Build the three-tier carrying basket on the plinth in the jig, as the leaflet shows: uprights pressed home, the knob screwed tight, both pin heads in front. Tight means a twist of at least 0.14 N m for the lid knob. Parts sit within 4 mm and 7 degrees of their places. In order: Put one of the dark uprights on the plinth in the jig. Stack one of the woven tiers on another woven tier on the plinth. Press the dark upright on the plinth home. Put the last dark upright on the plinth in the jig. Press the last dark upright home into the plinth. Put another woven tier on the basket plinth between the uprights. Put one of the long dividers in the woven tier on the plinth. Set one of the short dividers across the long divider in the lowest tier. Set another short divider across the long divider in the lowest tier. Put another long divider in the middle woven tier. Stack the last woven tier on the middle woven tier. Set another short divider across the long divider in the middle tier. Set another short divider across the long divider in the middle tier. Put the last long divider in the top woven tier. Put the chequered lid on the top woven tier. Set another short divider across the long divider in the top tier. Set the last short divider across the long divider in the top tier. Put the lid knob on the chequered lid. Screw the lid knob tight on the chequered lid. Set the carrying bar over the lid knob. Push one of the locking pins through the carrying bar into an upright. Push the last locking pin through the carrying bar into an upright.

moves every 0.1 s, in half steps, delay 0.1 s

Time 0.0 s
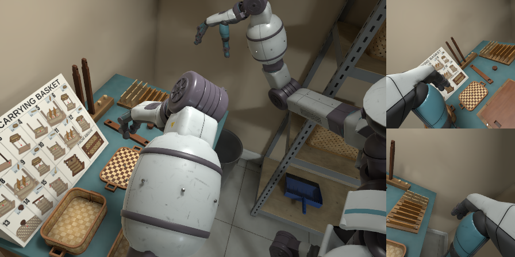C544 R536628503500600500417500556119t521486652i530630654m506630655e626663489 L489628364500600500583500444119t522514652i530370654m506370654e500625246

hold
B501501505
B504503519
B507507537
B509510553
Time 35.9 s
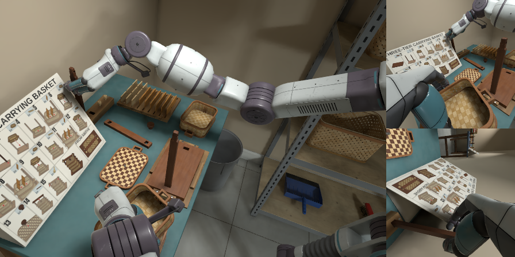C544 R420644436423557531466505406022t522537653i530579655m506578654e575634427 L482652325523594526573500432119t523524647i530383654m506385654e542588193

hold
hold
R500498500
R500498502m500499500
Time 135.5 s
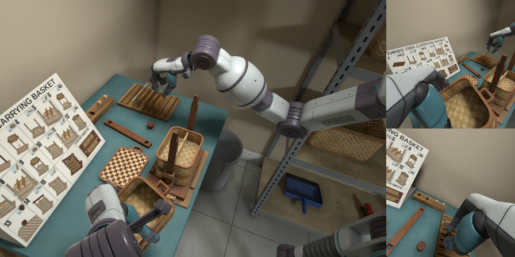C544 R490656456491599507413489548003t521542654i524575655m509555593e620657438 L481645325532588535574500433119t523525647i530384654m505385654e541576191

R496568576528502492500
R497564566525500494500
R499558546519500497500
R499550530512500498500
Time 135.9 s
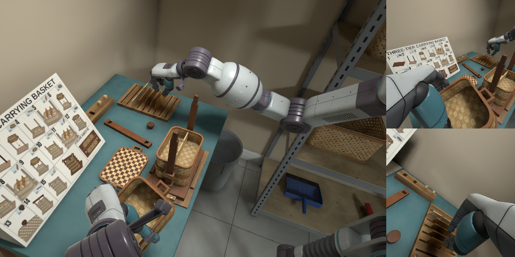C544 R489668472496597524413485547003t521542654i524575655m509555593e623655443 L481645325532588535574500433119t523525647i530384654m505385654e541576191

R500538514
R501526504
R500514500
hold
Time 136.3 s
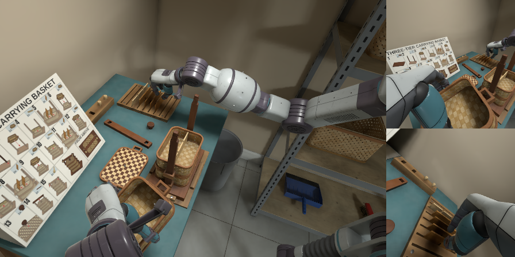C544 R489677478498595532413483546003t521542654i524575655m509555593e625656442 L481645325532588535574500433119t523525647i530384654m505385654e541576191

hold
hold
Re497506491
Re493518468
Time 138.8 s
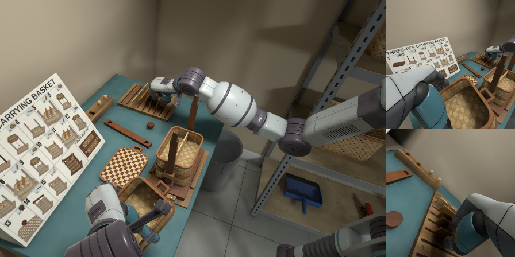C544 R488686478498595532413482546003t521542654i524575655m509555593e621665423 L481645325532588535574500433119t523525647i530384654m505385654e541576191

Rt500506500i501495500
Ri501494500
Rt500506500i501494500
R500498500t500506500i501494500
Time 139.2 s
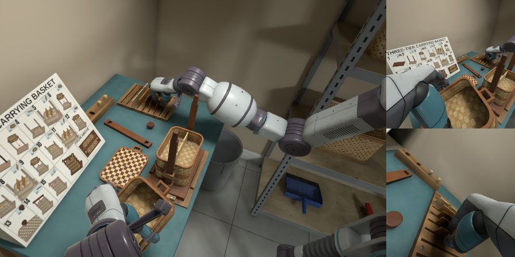C544 R488686478498595532413482546000t521546654i524570655m509555593e621665423 L481645325532588535574500433119t523525647i530384654m505385654e541576191

R500490500t500503499i500497499m500500499
R500480500t501506497i501493497m500500496
R500464500500498500500t501509496i501491496
R498452498t501512496i501495497m500500496
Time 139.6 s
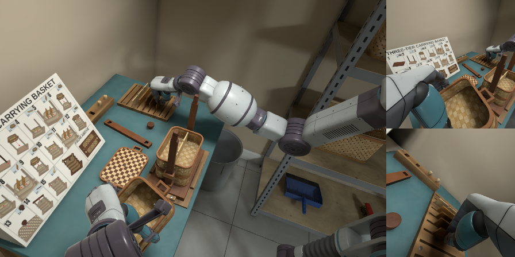C544 R488684478498595533413482546000t521546654i525566655m509555592e620665423 L481645325532588535574500433119t523525647i530384654m505385654e541576191

R492444487500492500500t501512496m500500496
R484440475500484498500t502512496m500500496
R476434460500474498500t501509497i501492497m500500496
R468428448498468500500
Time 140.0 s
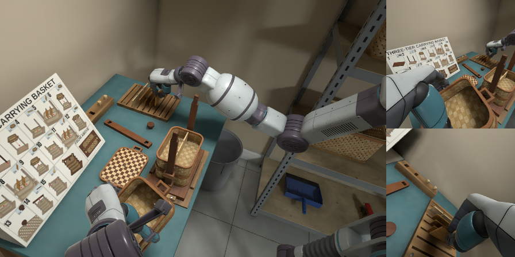C544 R487673475496594533410482540000t521549653i525568655m509555586e618663426 L481645325532588535574500433119t523525647i530384654m505385654e541576191

R465430440498464500500t501507498m500500496
R464432435498464500500
R465440428498462498500m500500496
R468446420498462498500
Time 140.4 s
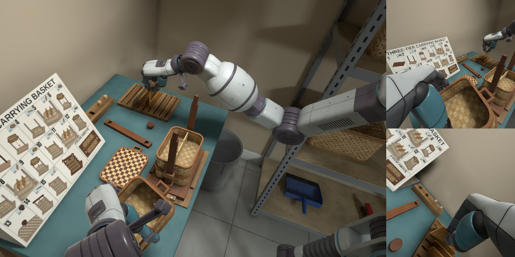C544 R480660465489594531404482520000t521549653i525568655m509555582e613658431 L481645325532588535574500433119t523525647i530384654m505385654e541576191

R481458414498462500500
R496470410498462500500
R514478413498462500500
R526484415498462500500
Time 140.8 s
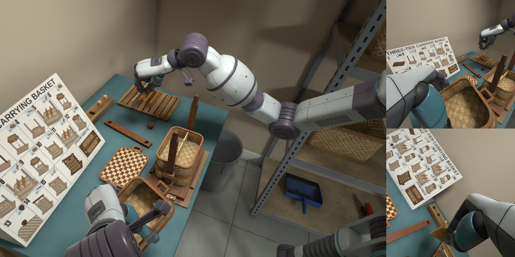C544 R475650447482595527402484493000t521549653i525568655m509555579e610655433 L481645325532588535574500433119t523525647i530384654m505385654e541576191

R537490419498464500500
R545494422498464500500
R551496425498462498500
R554496428498462498500
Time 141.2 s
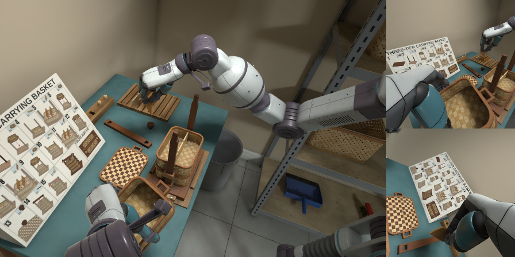C544 R482646427475594521408483464000t521549653i525568655m509555579e615657435 L481645325532588535574500433119t523525647i530384654m505385654e541576191

R556496428498462498500
R558496430498462498500e529506509
R560498431498462498500
R560500431496462497500
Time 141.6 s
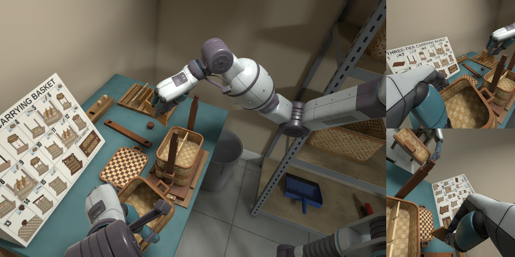C544 R493645414471594515420484443000t521549653i525568655m509555579e621657438 L481645325532588535574500433119t523525647i530384654m505385654e541576191

R559500433498464498500
R559502437498464498500
R554504444498468498500e518504503
R544506454498474498500e514504498
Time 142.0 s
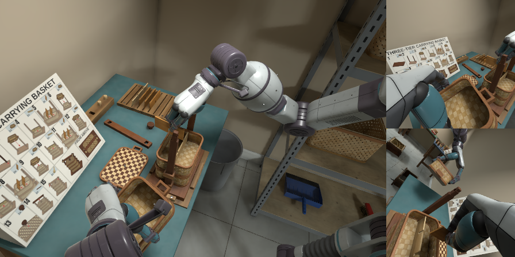C544 R507645397468595506440485421000t521549653i525568655m509555579e627658441 L481645325532588535574500433119t523525647i530384654m505385654e541576191

R534514465498480498500
R524520476498486498500
R512524488498492498500
R503520496
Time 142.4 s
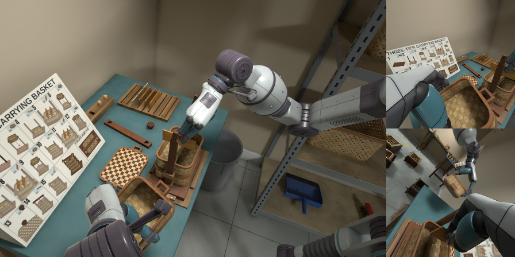C544 R515647389468595501453485413000t521549653i525568655m509555579e631659441 L481645324532588535574500433119t523525647i530384654m505385654e541576191

R500512500
hold
hold
R502506500501502504500t503507498m500501499
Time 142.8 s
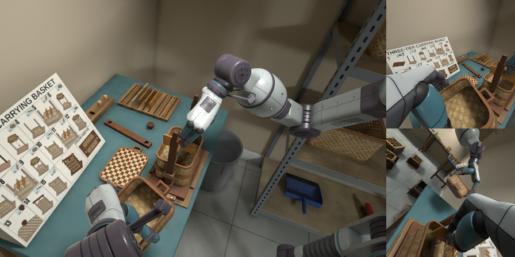C544 R515650389469595500454485413000t521549653i525568655m509555579e632659440 L481645325532588535574500433119t523525647i530384654m505385654e541576191

R502512500503502509500
R502514500
R502512500501500504500
R500514500
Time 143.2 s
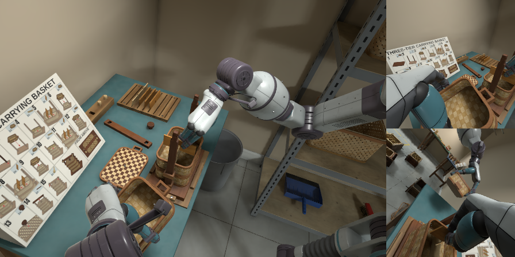C544 R515652389465594501454484413000t522549653i525568655m509556579e635660440 L481645325532588535574500433119t523525647i530384654m505385654e541576191

R500514500
R500512500
R500512500
R500512500
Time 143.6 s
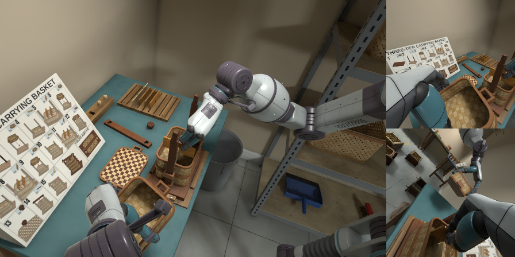C544 R515655389464593502454484413000t522549653i525568655m509556578e637661439 L481645325532588535574500433119t523525647i530384654m505385654e541576191

R500512500
hold
hold
hold
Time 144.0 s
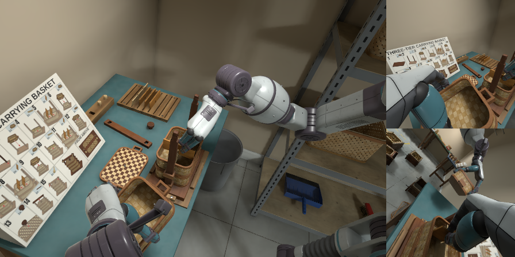C544 R515657389464593502454484413000t522549653i525568655m509556578e638661439 L481645325532588535574500433119t523525647i530384654m505385654e541576191

R500508500500498500500
R500514500500496500500
R500516500e505506493
R500514500
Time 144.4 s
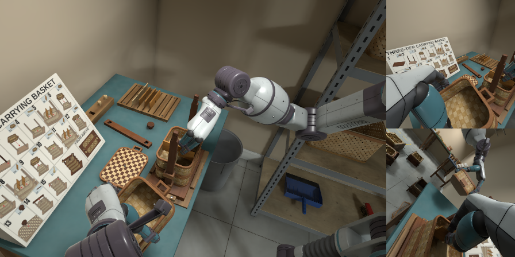C544 R515659389464593501455484412000t522549653i525568655m509556578e639661439 L481645325532588535574500433119t523525647i530384654m505385654e541576191

R500514500
R500514500
R500518500
R500522500
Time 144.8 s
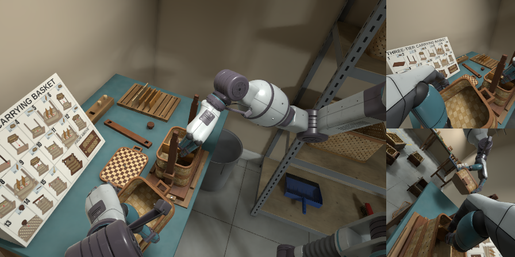C544 R515662389464593501455484412000t522549653i525568655m509556578e640662438 L481645325532588535574500433119t523525647i530384654m505385654e541576191

R500520500
R500518500
hold
Rt501507498i502490496
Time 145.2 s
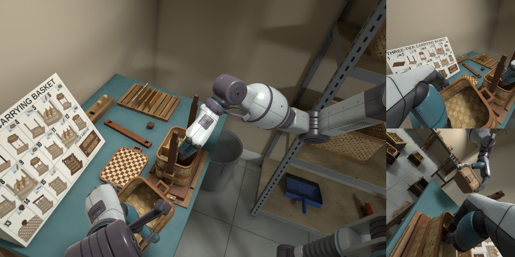C544 R515666389464593501455484412000t522549653i525568655m509556578e642663437 L481645325532588535574500433119t523525647i530384654m505385654e541576191

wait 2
Rt501505499i501493498
Rt500502499i500498499
Rt500499500i500501500
hold
R500502500
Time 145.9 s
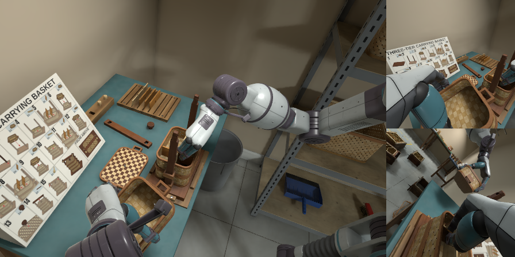C544 R515666389464593501455484412000t521548653i525569655m509556578e642663437 L481645325532588535574500433119t523525647i530384654m505385654e541576191

Rt501499500i500501500
Rt500497500i499503500
Rt500495500i499504500
Rt500497500m500500502
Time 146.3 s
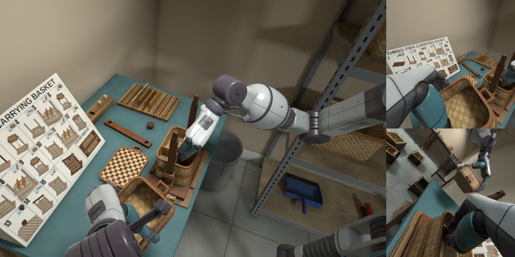C544 R515666389464593501455484412000t521545653i524571655m509556578e642663437 L481645325532588535574500433119t523525647i530384654m505385654e541576191

Rt500498500
R500498500t500499500i500501500m500499508
R500490500m500496508
R500478500t500499500m500499508
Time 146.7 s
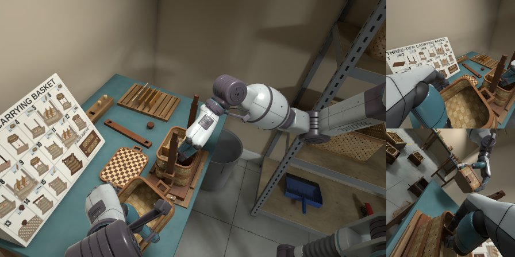C544 R515666389464593501455484412001t521543653i524574655m509555584e642663437 L481645325532588535574500433119t523525647i530384654m505385654e541576191

R500464502m500501505
R497456504500502500500m500502504e477494504
R486458512500510500500
R474462522498518500500m500500502
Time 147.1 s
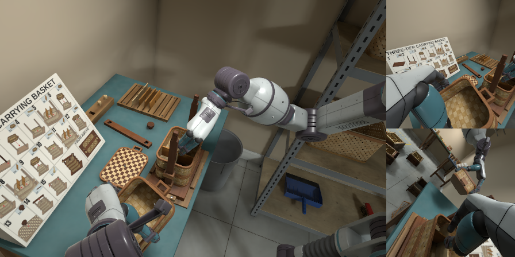C544 R515658390464593501454484413002t521542653i524574655m509555591e639662438 L481645325532588535574500433119t523525647i530384654m505385654e541576191

R464466535498526500500
R456468544500532500500
R452468547500536500500
R451470551498536500500e462500484
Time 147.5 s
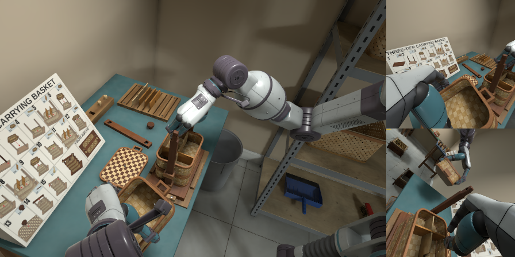C544 R506651398466594508437483424002t521542653i524574655m509555592e633661438 L481645325532588535574500433119t523525647i530384654m505385654e541576191

R453472555500536502500e464500482
R454476559500538502500
R455478564500538502500
R457482568500538500500
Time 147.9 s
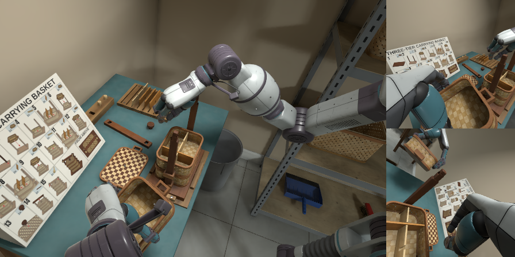C544 R497646408468594514421482441002t521542653i524574655m509555592e625660435 L481645325532588535574500433119t523525647i530384654m505385654e541576191

R460484575500538500500
R461488579500538500500
R466494588502538502500
R471502595502538502500e481496495
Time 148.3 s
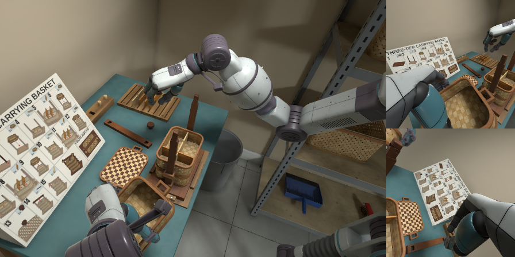C544 R488642426475594522407482468002t521542653i524574655m509555592e618659434 L481645325532588535574500433119t523525647i530384654m505385654e541576191

R476512599500536500500e485498495
R480518600500536500500
R486528601502538500500
R490538598502538500500
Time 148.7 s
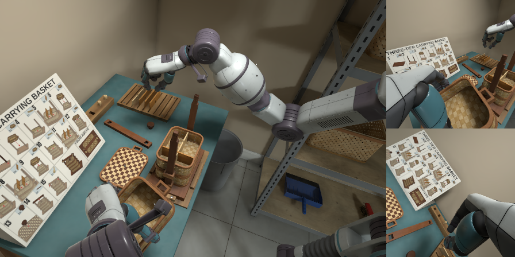C544 R483645447481594527402482494002t521542653i524574655m509555592e614657433 L481645325532588535574500433119t523525647i530384654m505385654e541576191

R495548592502538500500
R498556585502536500500
R502568577500536500500
R503574571500536502500
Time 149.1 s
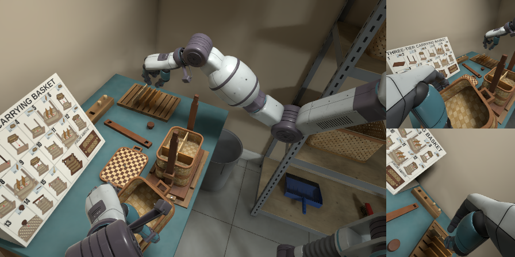C544 R482655467490595530404483521002t521542653i524574655m509555592e613658432 L481645325532588535574500433119t523525647i530384654m505385654e541576191

R505576559502534500500
R506574548502530500500
R505564531502520500500
R503556517502512500500
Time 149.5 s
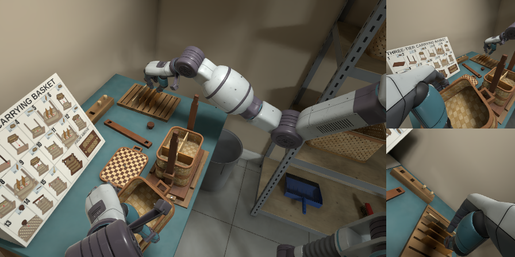C544 R483669478496595531410483541002t521542653i524574655m509555592e613660427 L481645325532588535574500433119t523525647i530384654m505385654e541576191

R503538507
R502526502
R500512500
hold
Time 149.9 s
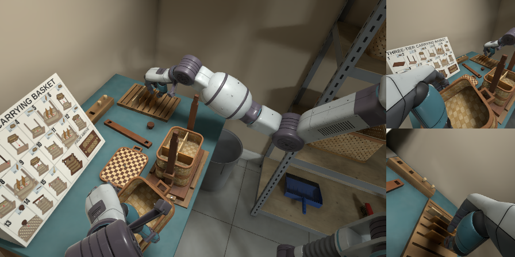C544 R483678480498595532413483546002t521542653i524574655m509555592e614662425 L481645325532588535574500433119t523525647i530384654m505385654e541576191

hold
hold
R500510500
R500520500
R500532500
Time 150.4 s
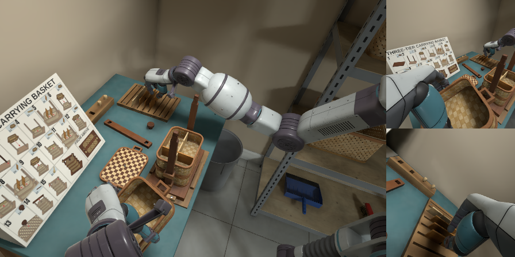C544 R483678480498595532413483546002t521542653i524574655m509555592e614662425 L481645325532588535574500433119t523525647i530384654m505385654e541576191

R498536500
R496532499
R496520501
R496508501
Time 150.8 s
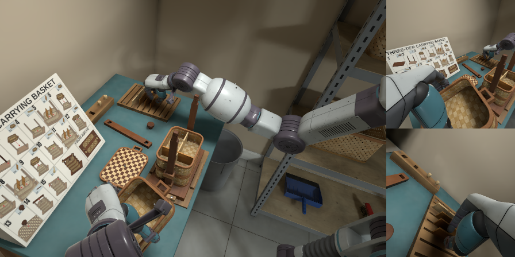C544 R483685480498595532413483546002t521542653i524574655m509555592e615663423 L481645325532588535574500433119t523525647i530384654m505385654e541576191

hold
hold
hold
hold
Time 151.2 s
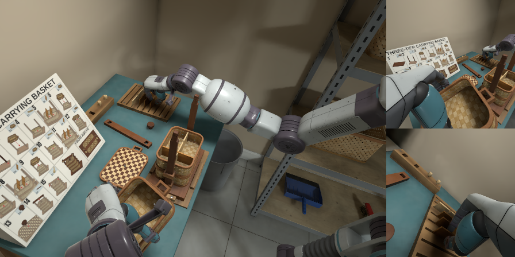C544 R482686480498595532413483546002t521542653i524574655m509555592e614663423 L481645325532588535574500433119t523525647i530384654m505385654e541576191

Rt500502500i500497500
Rt500504500i500496500
Ri500496500
Rt500504500i500495500
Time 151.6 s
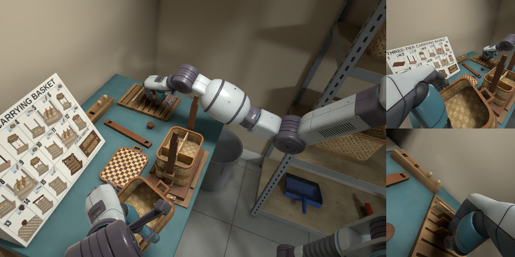C544 R482686480498595532413483546000t521543653i524573655m509555592e615663423 L481645325532588535574500433119t523525647i530384654m505385654e541576191

Rt500503500i500495500
Rt500503500i500495500
R500494500t500501500i500498499
R500484500t501505498i501495497m500500498
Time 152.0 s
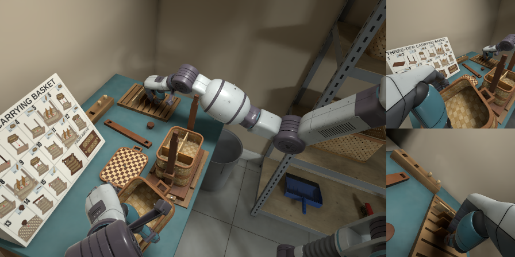C544 R482686480498595532413483546000t521547653i524568656m509555592e615663423 L481645325532588535574500433119t523525647i530384654m505385654e541576191

R500466500t501508497i501491496m500499496
R500450498t501509497
R500440488500492500500t501509497i501491497m500500496
R500434474500484500500m500500496
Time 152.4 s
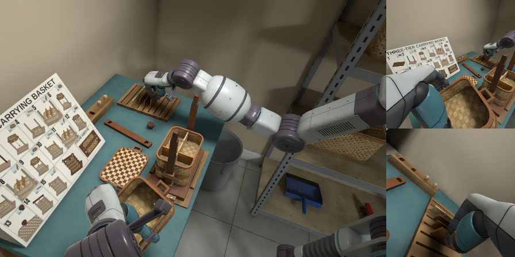C544 R482680480498595532413482546000t521548653i525567655m509554589e613662424 L481645325532588535574500433119t523525647i530384654m505385654e541576191

R502426462500474500500m500500496
R504416448500466498500t501508498m500500496
R506412438500462498500
R509414433500462500500m500500496
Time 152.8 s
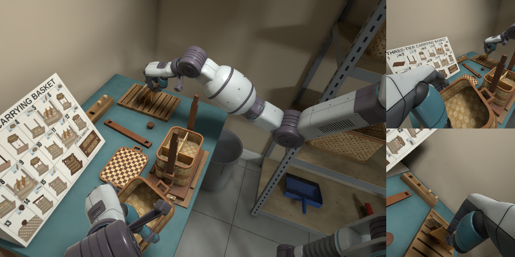C544 R482664472492594532406482529000t521548652i525567655m509554584e615660429 L481645325532588535574500433119t523525647i530384654m505385654e541576191

R510422427498460500500
R512428423498460498500
R517432420498460498500m500501498
R522438414498460498500
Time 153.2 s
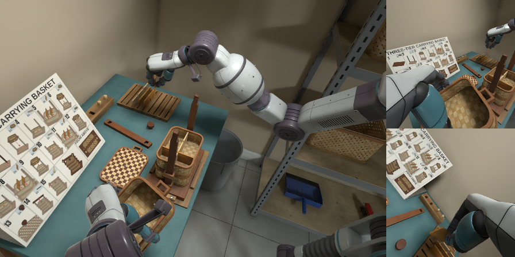C544 R484647456484594529402482501000t521548653i525567655m509554580e616657435 L481645325532588535574500433119t523525647i530384654m505385654e541576191

R525446407498460498500
R530452404498460498500
R534460402496460497500
R536466402496460499500
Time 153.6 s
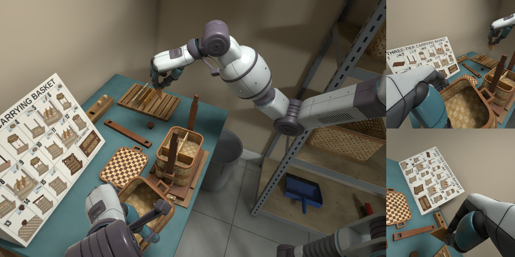C544 R489637440477594525404483476000t521548653i525567655m509555579e616655439 L481645325532588535574500433119t523525647i530384654m505385654e541576191

R538476403498460500500e501502496
R544484406498460498500e503504494
R547494410498460498500e509506495
R549504421498460498500e516506499
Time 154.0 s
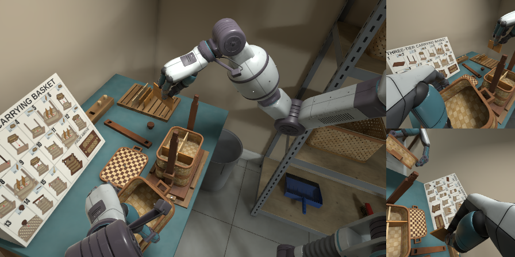C544 R498630416471594516417484447000t521548653i525567655m509555579e617655439 L481645325532588535574500433119t523525647i530384654m505385654e541576191

R553520436498460498500e528510502
R554530454498460498500e541510507
R555546472498462498500e553510509
R552554490498464498500e561510512
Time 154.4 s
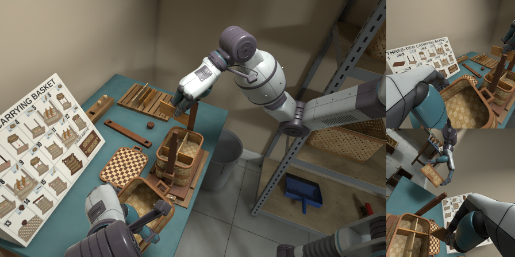C544 R509633402468594508436485425000t521548653i525567655m509555579e623657439 L481645324532588535574500433119t523525647i530384654m505385654e541576191

R544564501498470498500
R532560505498480498500
R517548507498490498500
R506534503
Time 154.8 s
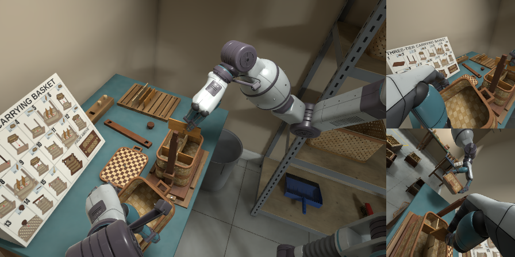C544 R518645401468595501453485413000t521548653i525567655m509555579e635659441 L481645325532588535574500433119t523525647i530384654m505385654e541576191

R500518500
R500508500
R500502500
hold
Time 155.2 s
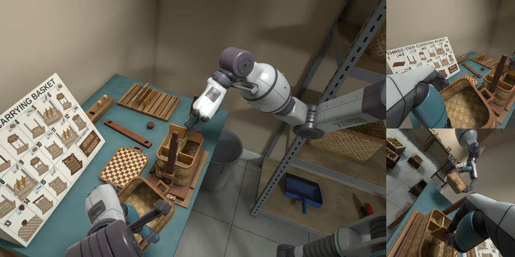C544 R519650401468595500454484413000t521548653i525567655m509555579e638660441 L481645325532588535574500433119t523525647i530384654m505385654e541576191

hold
R502506498506500503500
R504512499509502508500
R504514499
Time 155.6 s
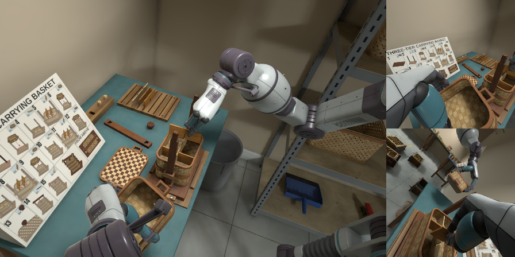C544 R519650401468595501454485412000t521548653i525567655m509555579e639660441 L481645325532588535574500433119t523525647i530384654m505385654e541576191

R502512498
R500512500
R500514500e506506491
R500514500
